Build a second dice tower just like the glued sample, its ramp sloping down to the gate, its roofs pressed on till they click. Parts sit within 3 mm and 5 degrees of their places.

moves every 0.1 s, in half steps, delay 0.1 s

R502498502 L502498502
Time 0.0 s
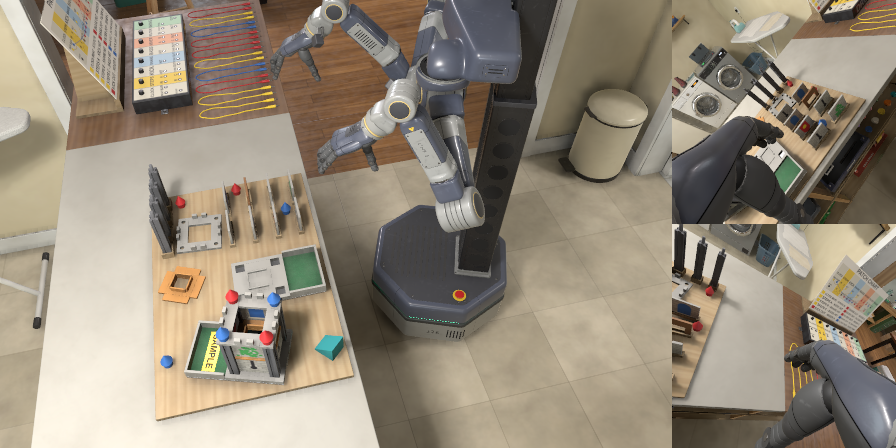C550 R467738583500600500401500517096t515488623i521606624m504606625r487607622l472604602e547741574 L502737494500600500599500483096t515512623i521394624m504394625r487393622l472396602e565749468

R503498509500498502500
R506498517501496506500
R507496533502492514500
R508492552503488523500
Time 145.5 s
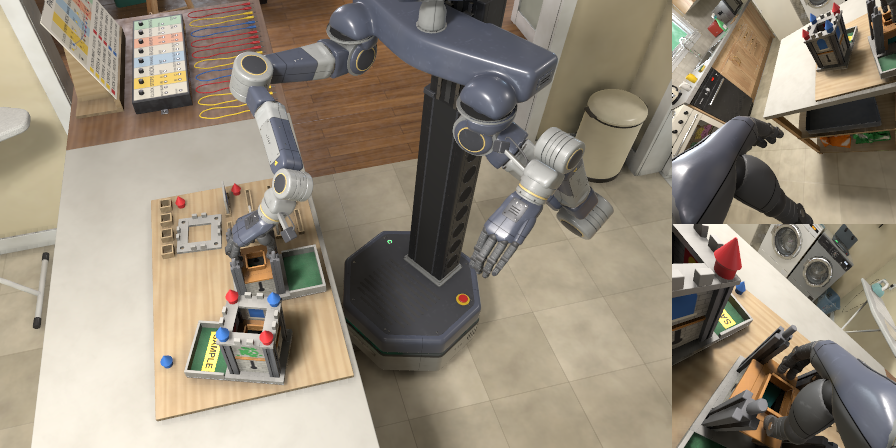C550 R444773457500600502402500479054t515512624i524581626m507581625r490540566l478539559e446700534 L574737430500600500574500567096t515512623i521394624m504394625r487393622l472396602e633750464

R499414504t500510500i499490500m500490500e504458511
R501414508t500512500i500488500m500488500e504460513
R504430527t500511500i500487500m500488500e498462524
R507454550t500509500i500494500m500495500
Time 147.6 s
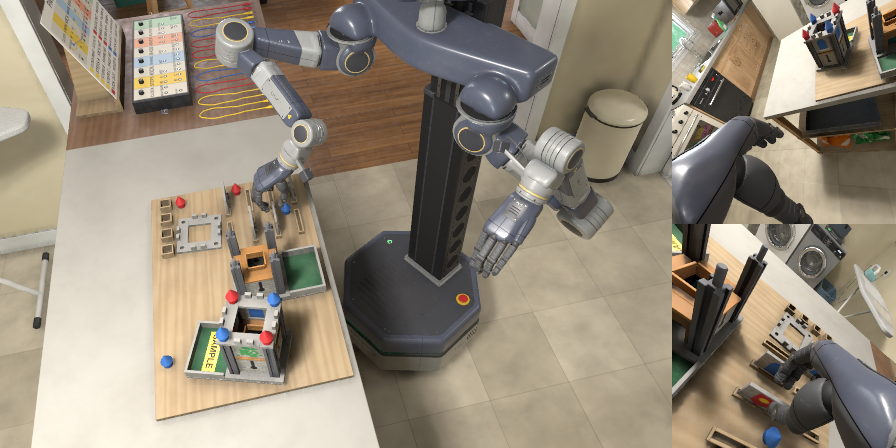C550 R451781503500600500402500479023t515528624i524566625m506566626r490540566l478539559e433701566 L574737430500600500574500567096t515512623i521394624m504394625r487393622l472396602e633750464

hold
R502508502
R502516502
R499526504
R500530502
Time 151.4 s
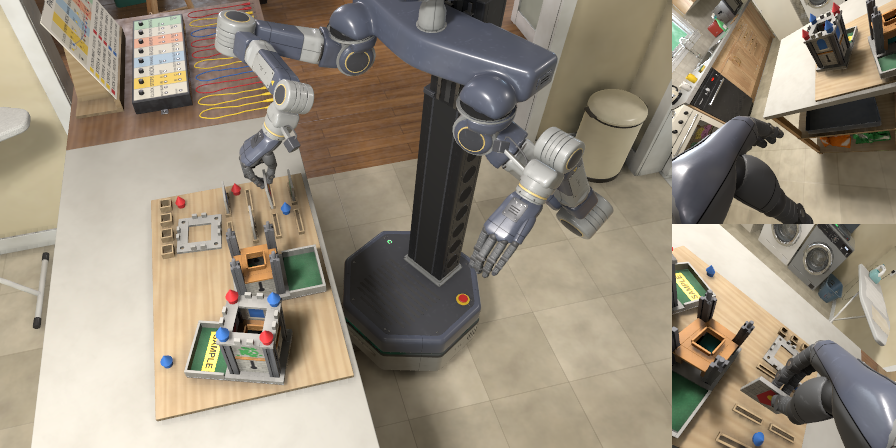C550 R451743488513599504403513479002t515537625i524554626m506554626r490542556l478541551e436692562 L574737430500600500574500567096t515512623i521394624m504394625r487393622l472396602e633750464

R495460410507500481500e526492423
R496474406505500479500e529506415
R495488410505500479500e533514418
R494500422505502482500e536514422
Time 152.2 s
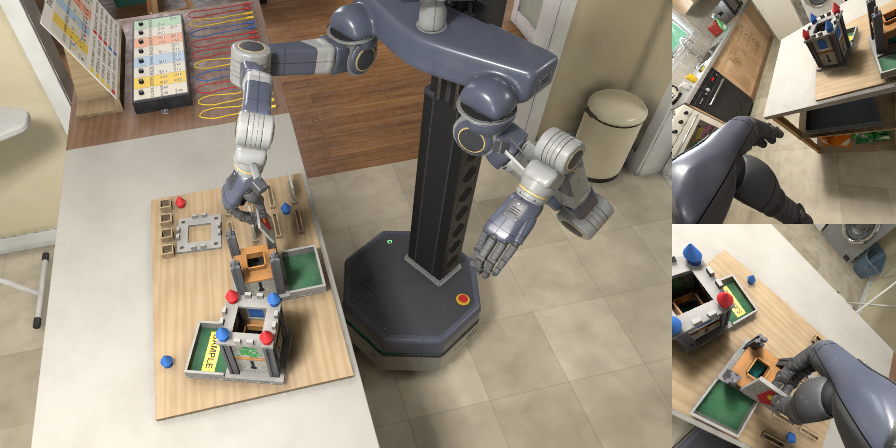C550 R451742458536592512409538481002t515537625i524554626m506554626r490542556l478541551e447696535 L574737430500600500574500567096t515512623i521394624m504394625r487393622l472396602e633750464

hold
hold
hold
R500500502500498500500
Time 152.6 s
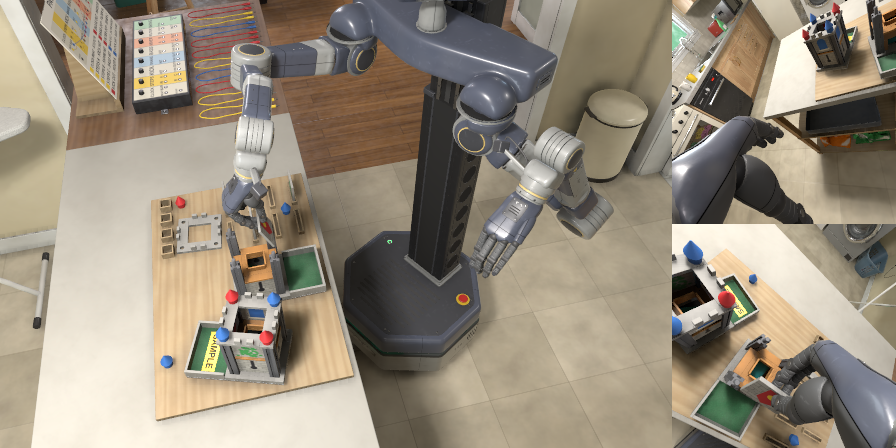C550 R451743458536593512409538481002t515537625i524554626m506554626r490542556l478541551e447697535 L574737430500600500574500567096t515512623i521394624m504394625r487393622l472396602e633750464

R498500502502496500500
R500502502504496503500
R500508502504496503500
R500518502502496500500
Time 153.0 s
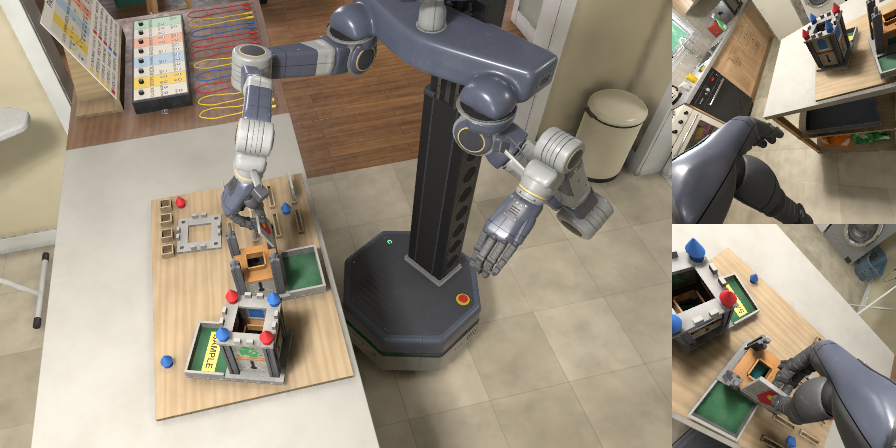C550 R450744458534593515409537479002t515537625i524554626m506554626r490542556l478541551e447697534 L574737430500600500574500567096t515512623i521394624m504394625r487393622l472396602e633750464

R500524502
R499520504
R499514504
R499510504500504500500
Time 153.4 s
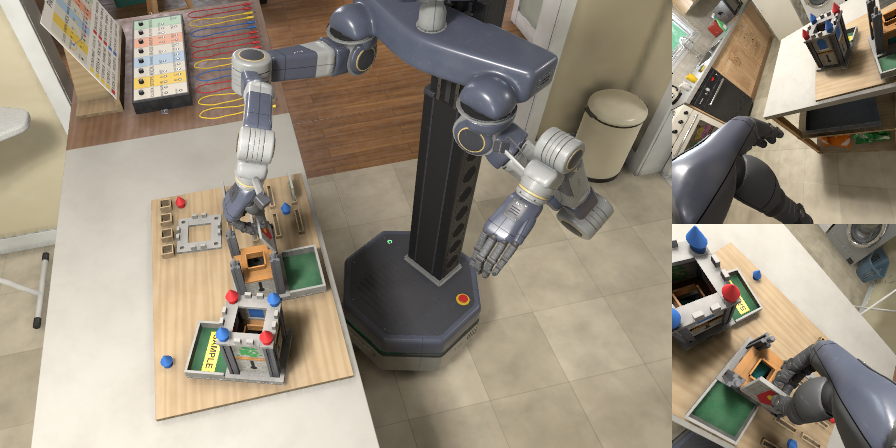C550 R450748458535593516410537479002t515537625i524554626m506554626r490542556l478541551e447700534 L574737430500600500574500567096t515512623i521394624m504394625r487393622l472396602e633750464

R497506504500506500500
R498504500500506500500
R498504498500502502500
R500502498497496504500
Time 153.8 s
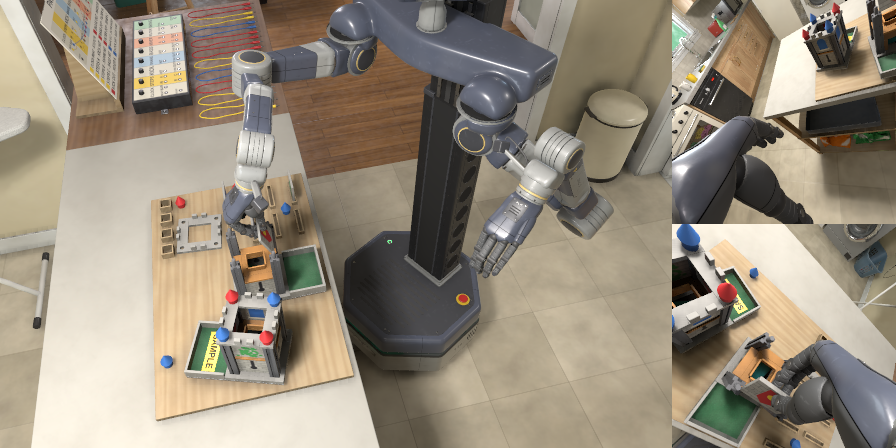C550 R450750457535593515409537482002t515537625i524554626m506554626r490542556l478541551e447701533 L574737430500600500574500567096t515512623i521394624m504394625r487393622l472396602e633750464

R504500503495492507500
R511498508491494517500
R517496511490498525500e496482512
R521496511490500529500e501478508
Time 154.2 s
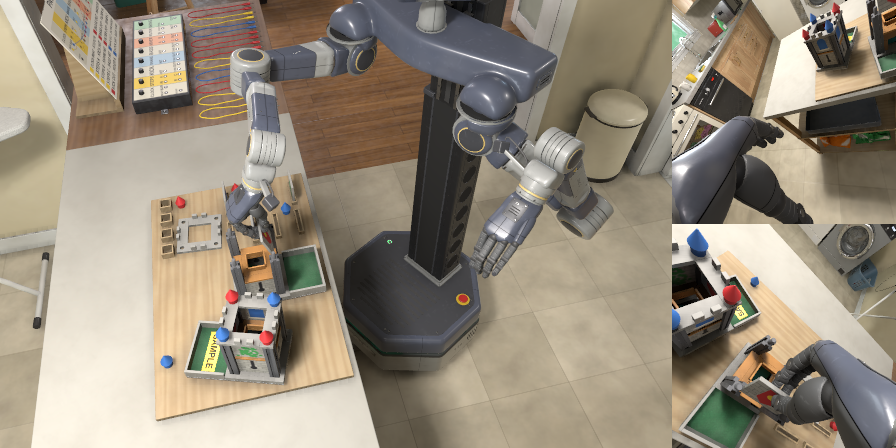C550 R451750458523597511406525477002t515537625i524554626m506554626r490542556l478541551e446699535 L574737430500600500574500567096t515512623i521394624m504394625r487393622l472396602e633750464

R521498511492500529500e506480501
R521500509492500529500
R519500507494500527500
R511498506496500516500
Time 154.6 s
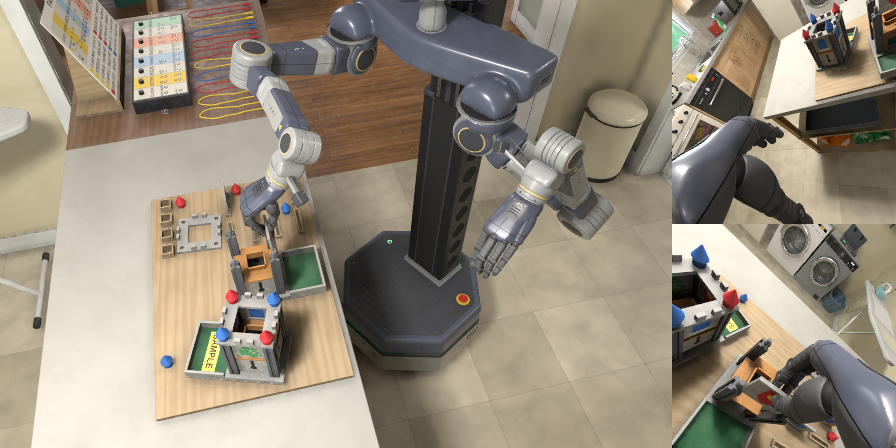C550 R455750459501600505403502476002t515537625i524554626m506554626r490542556l478541551e448695535 L574737430500600500574500567096t515512623i521394624m504394625r487393622l472396602e633750464

hold
R499500504
Rt502511496m500493496r500501499
hold
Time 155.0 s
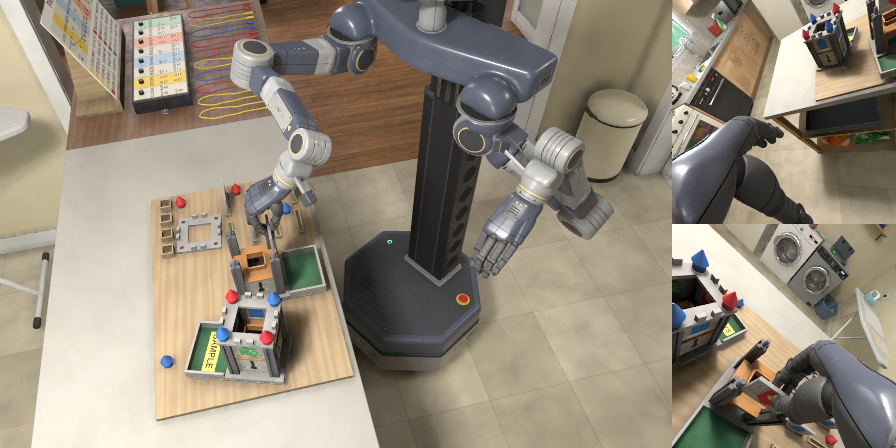C550 R455750459499600504403500476001t515537625i524554626m507553626r490543556l478541551e448695535 L574737430500600500574500567096t515512623i521394624m504394625r487393622l472396602e633750463

hold
R501512504
R499528504500500502500
R497544504
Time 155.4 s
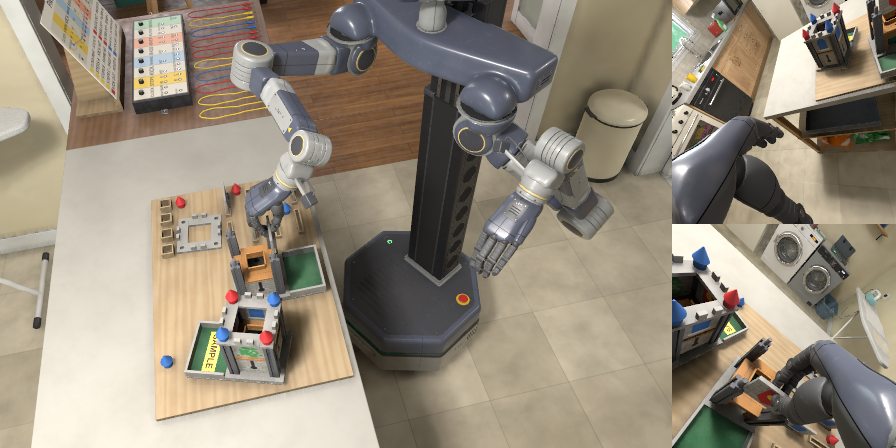C550 R455755459498600504403499476001t516537625i524554626m507553626r490543556l478541551e447696534 L574737430500600500574500567096t515512623i521394624m504394625r487393622l472396602e633750464

R500552502e499520492
R499544504
R501530504
R501520504
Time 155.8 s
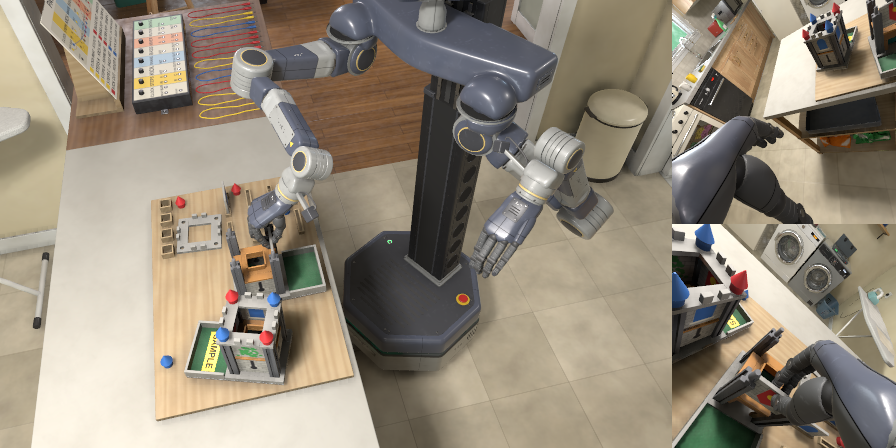C550 R455764459498600504403499476001t516537625i524554626m507553626r490543556l478541551e447700533 L574737430500600500574500567096t515512623i521394624m504394625r487393622l472396602e633750464

R500514502t501508498i499496499m499496498
R500508502t500503499i500499499m500498499
Rt500499500i500501500m500501500
Rt500498500i500502500m500502500
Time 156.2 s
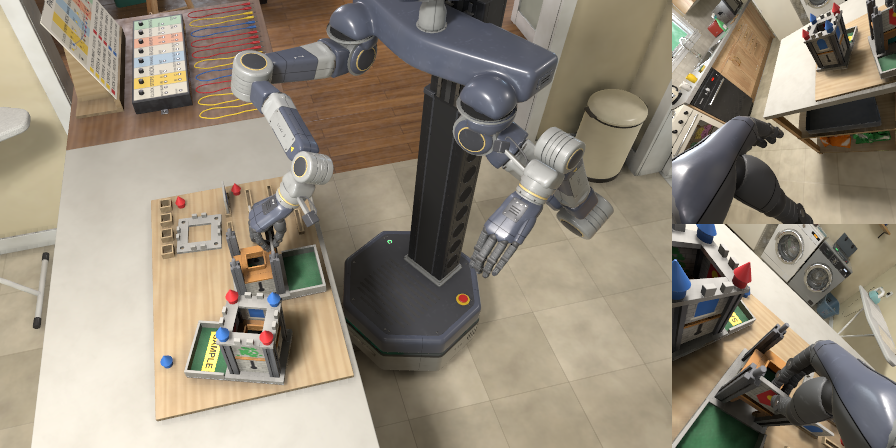C550 R455765459498600504403499476003t515536625i524555626m507554626r490543556l478541551e447702533 L574737430500600500574500567096t515512623i521394624m504394625r487393622l472396602e633750464

Rt500497500i500503500m500503500
Rt500496500i500504500m500504500
Rt500494500i500508500m500509500r500498504l500499501
Rt500497500i500506500m499507500l501498505
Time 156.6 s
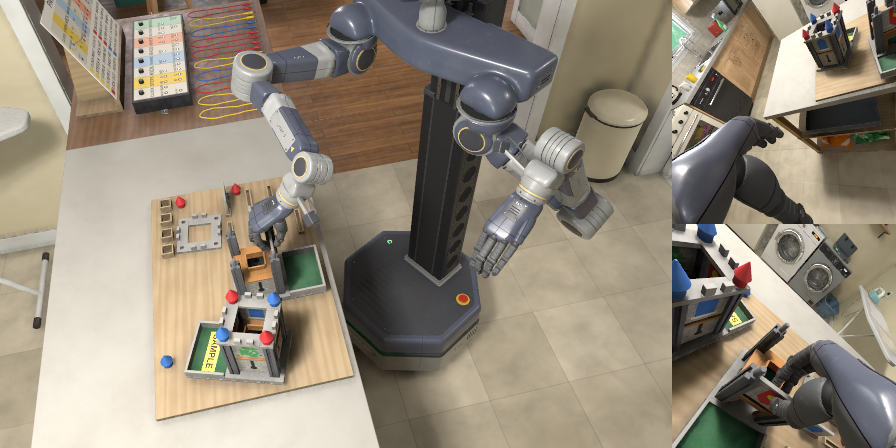C550 R455765459498600504403499476013t515531625i524560626m507560626r490542557l478541551e447702533 L574737430500600500574500567096t515512623i521394624m504394625r487393622l472396602e633750464

Rr500498507l501499504
hold
Ri499500500r500500504l500500502
Rr500500502
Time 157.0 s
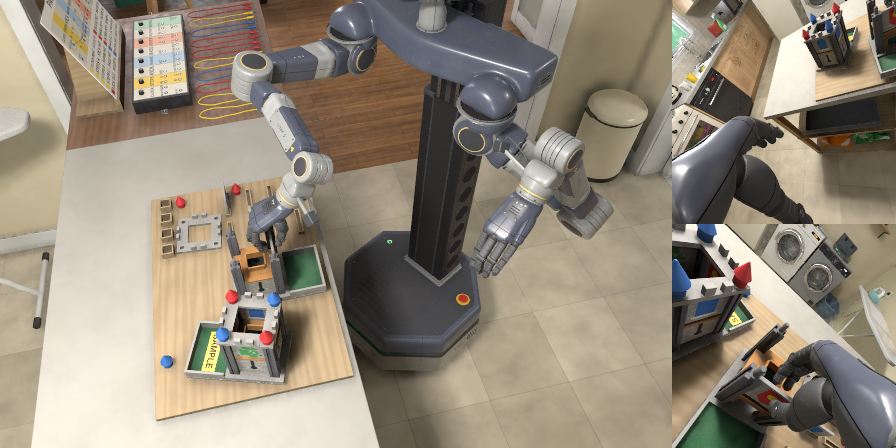C550 R455765459498600504403499476019t515530625i523563626m506564626r490540565l478540557e447702533 L574737430500600500574500567096t515512623i521394624m504394625r487393622l472396602e633750464

Rr500500502l500500502
Rr500500502l500500502
hold
R499496504t500498500i500502500m500502500
R499486504l501500501
R499472504
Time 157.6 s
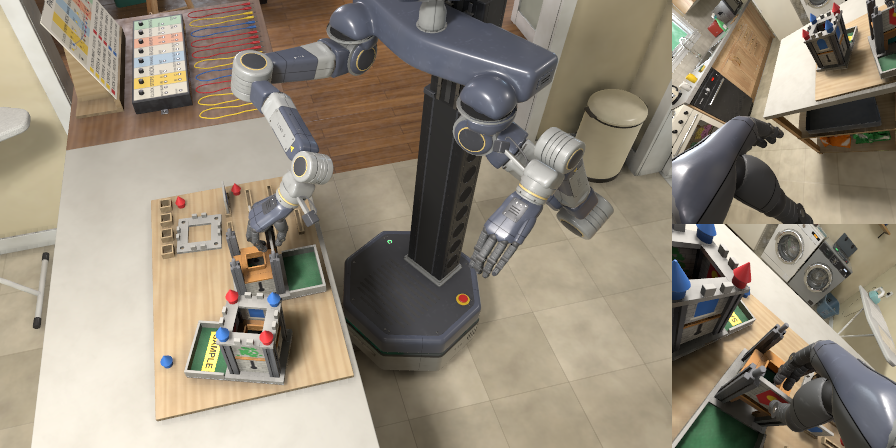C550 R455764459498600504403499476021t515529625i523565626m506565626r490540566l478540559e447701533 L574737430500600500574500567096t515512623i521394624m504394625r487393622l472396602e633750464

R499454508l500499501
R495440518e498468516
R484448542498502500500e484466540
R472466567e470474562
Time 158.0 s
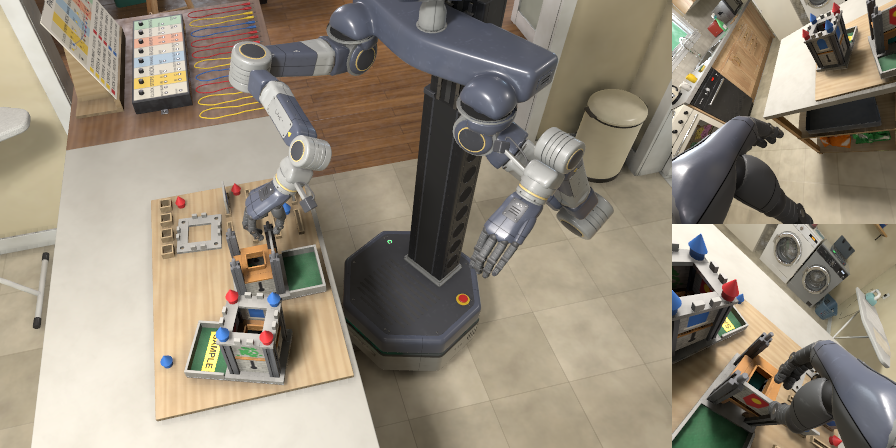C550 R453753463498600503403499476022t515528625i523565626m506566626r490540566l478539560e445695538 L574737430500600500574500567096t515512623i521394624m504394625r487393622l472396602e633750464

R461488585498502498500e461486581
R458506593498502498500e460494591
R460520593498502500500e466502592
R462532589498502500500e472508591
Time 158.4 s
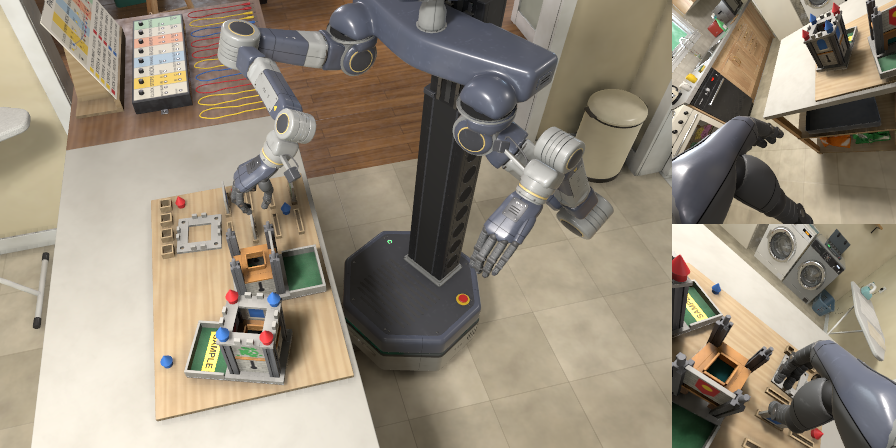C550 R444754482499600501403499478022t515528625i523565626m506566626r490540566l478539560e437693558 L574737430500600500574500567096t515512623i521394624m504394625r487393622l472396602e633750464

R465550582498502498500e477516584
R469562572
R476572555498500500500
R484574536498500500500
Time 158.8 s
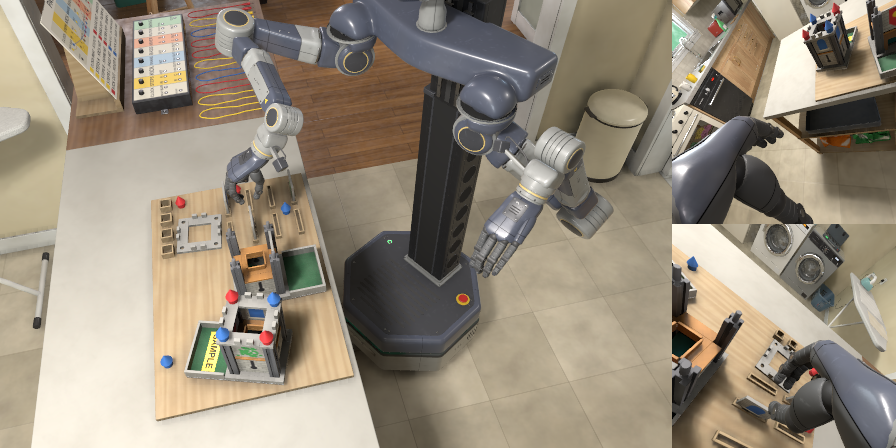C550 R437769498500600500402500478022t515528625i523565626m506566626r490540566l478539560e432699574 L574737430500600500574500567096t515512623i521394624m504394625r487393622l472396602e633750464

R493566521e495532507
R499554510
R499536504
R499520504
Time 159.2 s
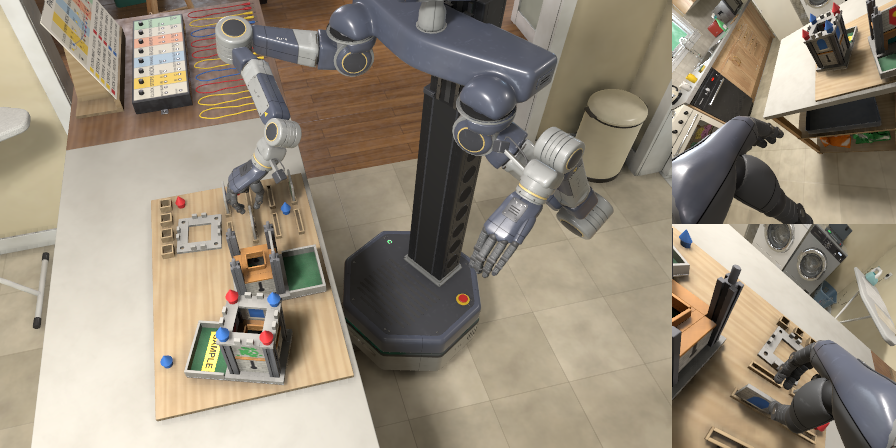C550 R436780500500600500402500478022t515528625i523565626m506566626r490540566l478539560e431705575 L574737430500600500574500567096t515512623i521394624m504394625r487393622l472396602e633750463

R502508502
R502502502
hold
hold
R500508502
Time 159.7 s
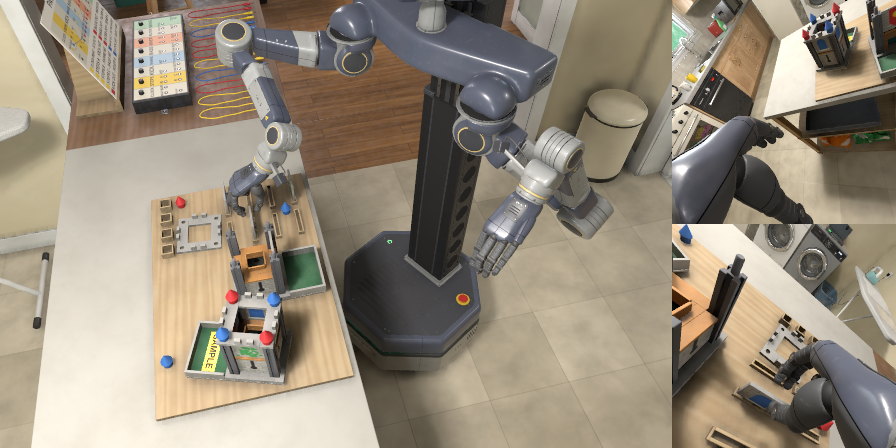C550 R436781500500600500402500478022t515528625i523565626m506566626r490540566l478539560e431706574 L574737430500600500574500567096t515512623i521394624m504394625r487393622l472396602e633750463

R500516502
R500526502
R500530502e499514492
R500524502
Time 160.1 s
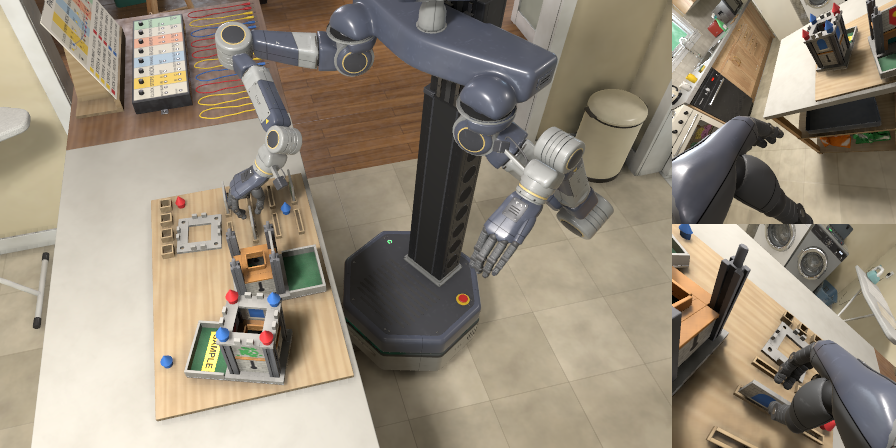C550 R436785500500600500402500478022t515528625i523565626m506566626r490540566l478539560e431709573 L574737430500600500574500567096t515512623i521394624m504394625r487393622l472396602e633750463

R500514502
hold
hold
Rt500505500i500495500m500494500
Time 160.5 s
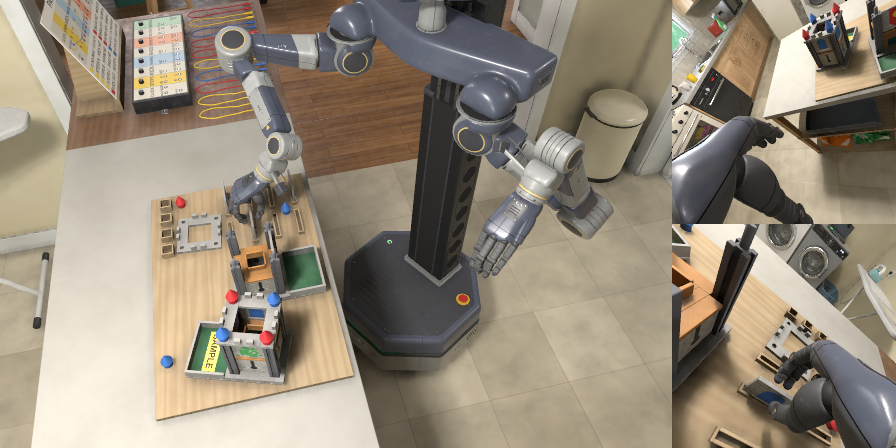C550 R436788500500600500402500478022t515528625i523565626m506566626r490540566l478539560e431710573 L574737430500600500574500567096t515512623i521394624m504394625r487393622l472396602e633750464

Rt500506500i500494500
Rt500506499i500494499m500493499
Rt500506499i500494499m500493499
Rt500505500i500495500m500494500
